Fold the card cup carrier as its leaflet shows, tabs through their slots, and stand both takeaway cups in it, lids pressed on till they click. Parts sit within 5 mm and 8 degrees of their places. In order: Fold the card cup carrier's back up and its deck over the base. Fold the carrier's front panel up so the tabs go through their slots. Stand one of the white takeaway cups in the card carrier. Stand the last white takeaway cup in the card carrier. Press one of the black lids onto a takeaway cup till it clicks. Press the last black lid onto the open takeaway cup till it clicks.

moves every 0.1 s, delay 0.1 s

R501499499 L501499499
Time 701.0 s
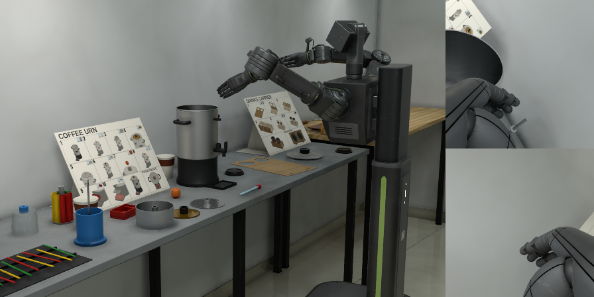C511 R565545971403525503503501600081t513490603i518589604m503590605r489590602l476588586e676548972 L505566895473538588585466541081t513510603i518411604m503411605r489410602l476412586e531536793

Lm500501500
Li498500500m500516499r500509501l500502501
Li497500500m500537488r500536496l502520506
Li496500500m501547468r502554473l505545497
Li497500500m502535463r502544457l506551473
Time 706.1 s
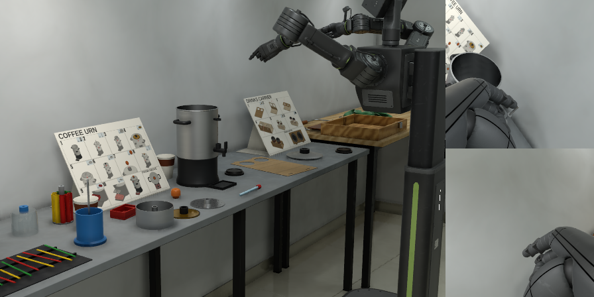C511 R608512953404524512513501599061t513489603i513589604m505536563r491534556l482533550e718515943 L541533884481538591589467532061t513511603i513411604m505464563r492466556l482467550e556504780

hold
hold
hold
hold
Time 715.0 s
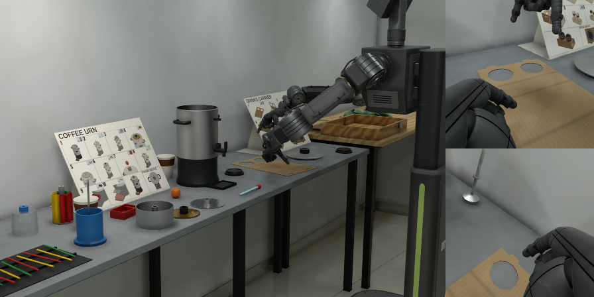C511 R549620932485597481413496549060t513489603i513589604m505536563r491534556l482533550e651578939 L557642893552574542560504420061t513511603i513411604m505464563r492466556l482467550e561588786

R501499500
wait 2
Rt500505501i500495501 L501509504
Rt500511501i500490501 L501519508500499500500
Rt500512501i500487501 L502527512
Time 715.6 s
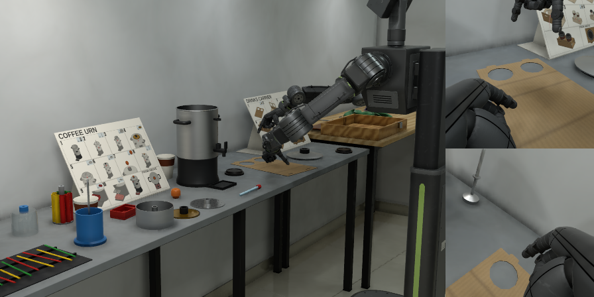C511 R549620932485597481413496549056t513492604i513585605m505536563r491534556l482533550e652578939 L557644894552574542560503420061t513511603i513411604m505464563r492466556l482467550e561588786

Rt500510500 L501529512499499499500
Rt500508501i500491501m500500499r500500499l500500499 L501526509
Rt500502500i500498500m500501500r501500500l501500500 L501522506
Rt500505500i500496500m500501500r501500500 L501515503499500500500
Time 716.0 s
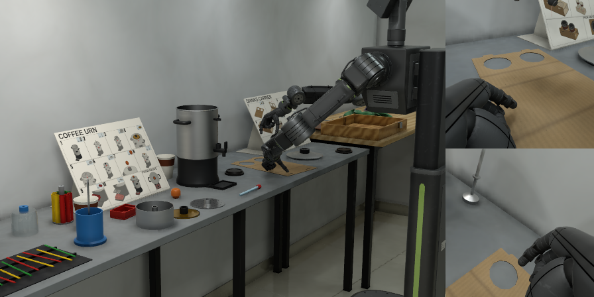C511 R549620932485597481413496549036t513505605i513572606m505537562r492534555l482533550e652578939 L557654898553574542561502421061t513511603i513411604m505464563r492466556l482467550e565593794

Rt501515499i501487499m500500498r500500499l500500499 L502510500498499499500
R501499499t500501500i499500500m500499500r499500500l499500500 L506505496498497499500
Ri499504500 L512503492498496499500
Rm500500501r500500501l500500501 L516502488499494500500
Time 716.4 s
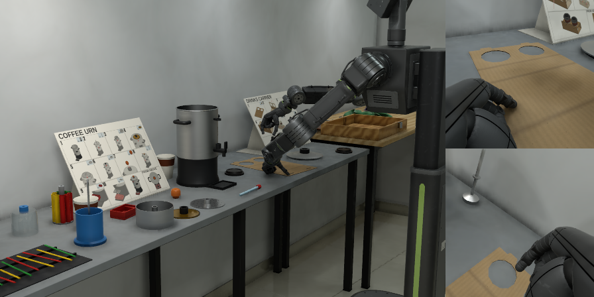C511 R549620932485597481413496549027t513512605i513567606m505536562r492534555l482533550e652578939 L558656898553574542562500422062t515511603i514410604m505464563r492466556l482467550e566594795

L519501487500494500500t497499500
L520501487500493500500t496499500i498503501
L520500487500493500500
L519500487500493500500t496500500i498505502
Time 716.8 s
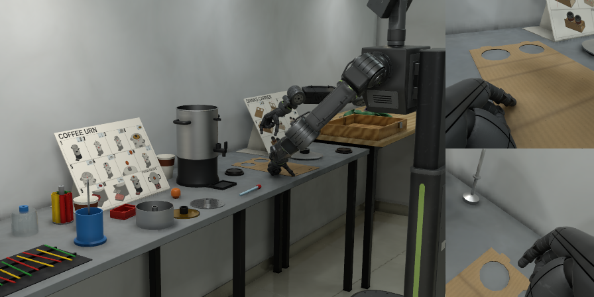C511 R549620931485597481413496549035t513507605i512572606m505537562r492534556l482533550e651578939 L564656893549574545568500427062t514510603i514408603m505464563r492466556l482467550e569598787

L518501487500493500500t496500500
L513501490
L508501494500497500500i498505502
hold
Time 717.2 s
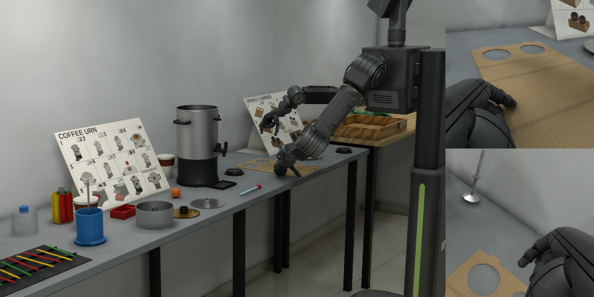C511 R549620931485597481413496549035t513507605i512572606m505537562r492534556l482533550e651578939 L568656891547574548572500431061t513510603i513410603m505464563r492466556l482467550e575602783

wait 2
Lt497499500
L501500499500500501500
L500497499501501501500
L498497500501502502500t497498500i498502500
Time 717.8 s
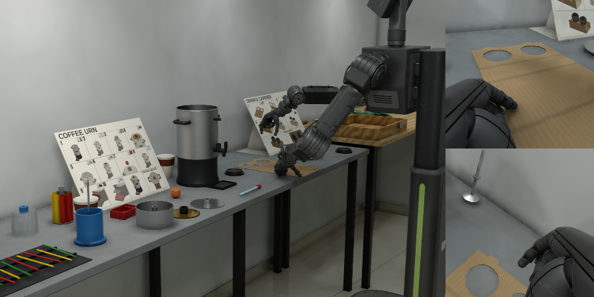C511 R549620931485597481413496549035t513507605i512572606m505537562r492534556l482533550e651578939 L568656890546574549573500431061t513512603i513413604m505464563r492466556l482467550e577603782

L496498501i499500500
L496501502
L497503502499500499500t499498501i500496499
L503503498i501496499
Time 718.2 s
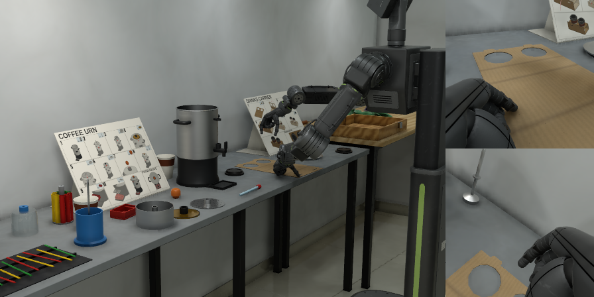C511 R549620931485597481413496549035t513507605i512572606m505537562r492534556l482533550e651578939 L567656891546574549572502430060t512511603i512414605m505464563r492466556l482467550e575602782

L512503492499500499500
L519502486t499498500i501497499
L524502483
L526501482
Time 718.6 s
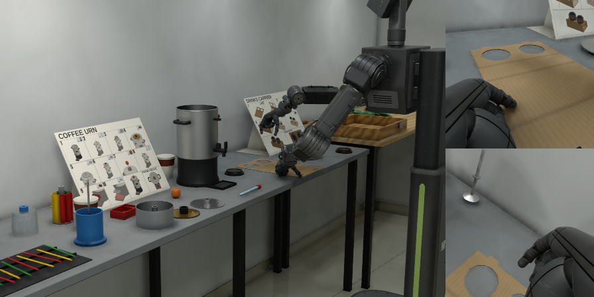C511 R549620932485597481413496549035t513507605i512572606m505537562r492534556l482533550e651578939 L570656888547574548572500430058t514507604i513410603m505464563r492466556l482467550e576602781

L527501482t496503499i499500500
L522500485503500503500t496503498i499501500
L514500490508500508500
L508499494512500512500
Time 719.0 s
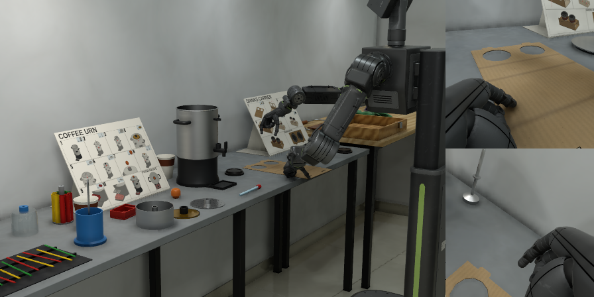C511 R549620932485597481413496549035t513507605i512572606m505537562r492534556l482533550e651578939 L577656883545574549572502430059t513509603i513410603m505464563r492466556l482467550e582605774

L505498496515500515500t496500499
L505498496517500517500t498499500i499502501
L505499497518500518500t498498501
L504499497515500515500t497497501
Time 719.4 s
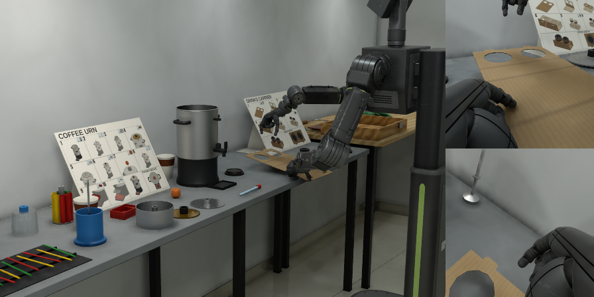C511 R549620932485597481413496549035t513507605i512572606m505537562r492534556l482533550e651578939 L579655883533572561569525432059t512508602i513410603m505464563r492466556l482467550e591608770

Lt497496501
Lt499497501i499502501
Lt500498500
L501500500501500501500t500498500
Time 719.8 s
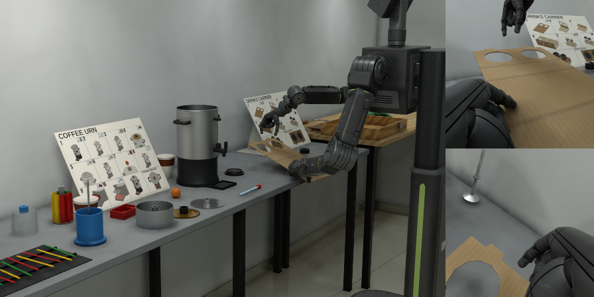C511 R549620931485597481413496549035t513507605i512572606m505537562r492534556l482533550e651578939 L579655882526568568566539436057t511507603i513411604m505464563r492466556l482467550e597610769

Lt500498500
Lt500498500
L501500500
Lt500499500
Li500501500
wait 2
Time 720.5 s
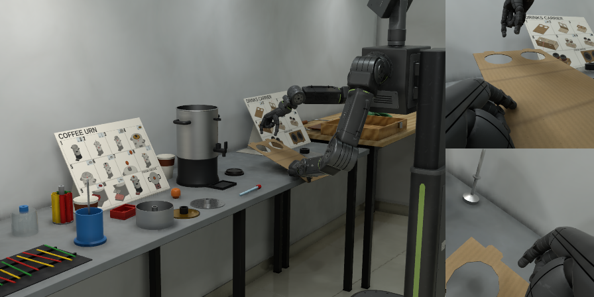C511 R549620931485597481413496549035t513507605i512572606m505537562r492534556l482533550e651578939 L579655882526568569566540436056t513506603i512412604m505464563r492466556l482467550e597610769

hold
hold
hold
Lt500499500i501501500
hold
Li501502501
Li500499500
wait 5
Li499499500
hold
hold
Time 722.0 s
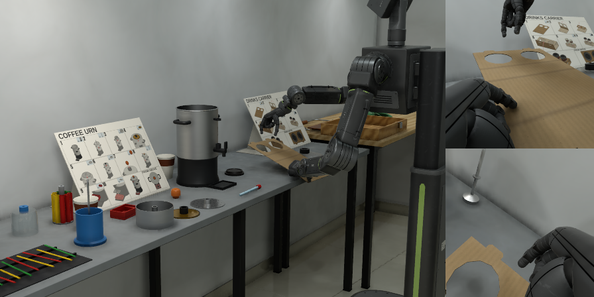C511 R549620931485597481413496549035t513507605i512572606m505537562r492534556l482533550e651578939 L579655882526568569566540436056t513506603i513411604m505464563r492466556l482467550e597610769

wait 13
Lt499500501
hold
hold
Lt499499500
hold
Lt499500499
hold
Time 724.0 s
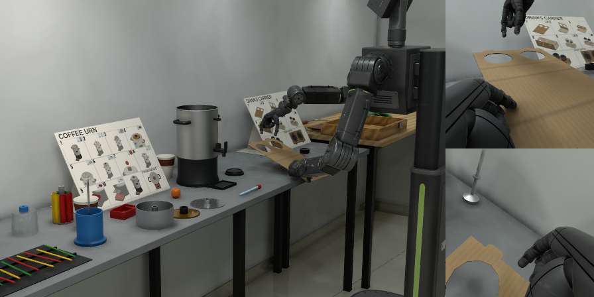C511 R549620931485597481413496549035t513507605i512572606m505537562r492534556l482533550e651578939 L579655882526568569566540436056t513506604i513411604m505464563r492466556l482467550e597610769

hold
hold
Li501500500
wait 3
Li499500500
hold
hold
R495506506496502493500
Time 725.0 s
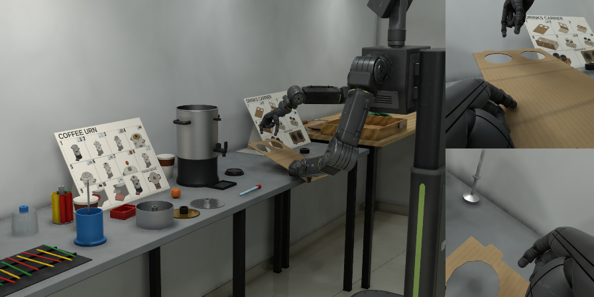C511 R549620931485597481413496549035t513507605i512572606m505537562r492534556l482533550e651578939 L579655882526568569566540436057t513506603i513411604m505464563r492466556l482467550e598610769

R489512513492503487500
R485518517490503483500
R484521516490503484500
R488526512493502488500
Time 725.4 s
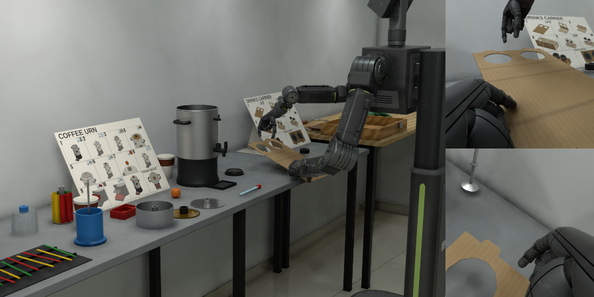C511 R546624935495597474415509551035t513507605i512572606m505537562r492534556l482533550e644576936 L579655882526568569566540436057t513506603i513411604m505464563r492466556l482467550e597610769

R492528507
R502525500
R509518494 L501500500499500500500
R512506492501500501500 L500500500497500497500
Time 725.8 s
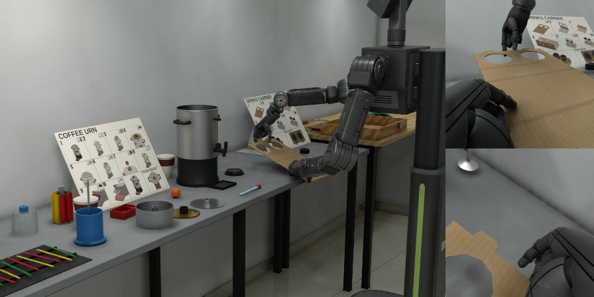C511 R543632938505595468417522551035t513507605i512572606m505537562r492534556l482533550e635575929 L579655882526568569566540436057t513506603i513411604m505464563r492466556l482467550e598610769

R510497493501500502500t500502500i501498500 L500501501494500494500
R507491495502500503500t500503500i501497500 L499501501491500491500
R506490495502500503500t500511499i501489499m500500498r500500498l501500498 L498501501490500490500
R507491495502500503500t501520497i502480497m500500497 L498502501489500490500
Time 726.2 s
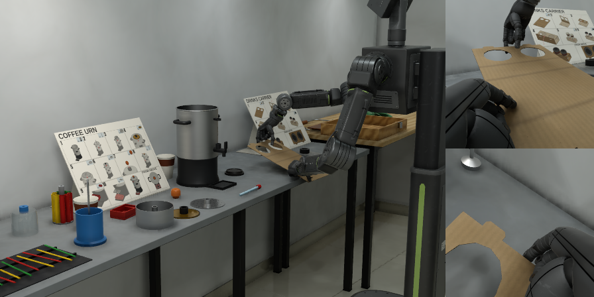C511 R546633936503595469417520552033t513508605i513571605m505537562r492534556l482533550e639577932 L579655882530570565568533434057t513506603i513411604m505464563r492466556l482467550e595609769

R508491494502500503500t501520497i502480497r500500497 L498502502489500490500
R509493493502500504500t501514497i501486497m500500497l501500498 L498502501489500489500i499501500
R510494492502500504500t499493502i498505502m500500503r500500502l500500502 L499503501489500489500
R512495491502500504500i498510503m500500502r500500502l500500502e515502509 L499503501488500488500i498501500e474489511
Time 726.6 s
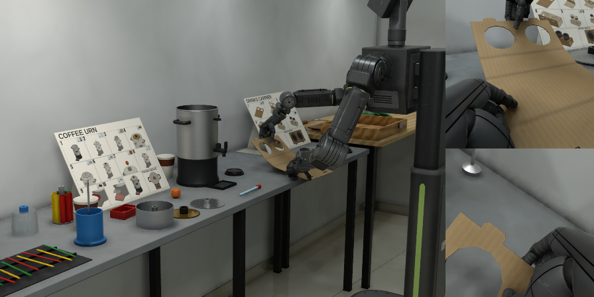C511 R548630934500596472416515552003t514529602i514553603m505537559r492534553l483533548e644578935 L578656882538573557571516431057t514506603i514411604m505464563r492466556l482467550e588607771

R513495490502500503500t499493502i499506502m500500504r500500502 L499503501488500488500t497500500i497501500
R514492489502500503500i499500500 L499502501489500489500
R515490489502500503500t500503500i500498500m500500501 L499502501491500491500
R515487488501500503500t500509498i501491498m500500499 Li496502500
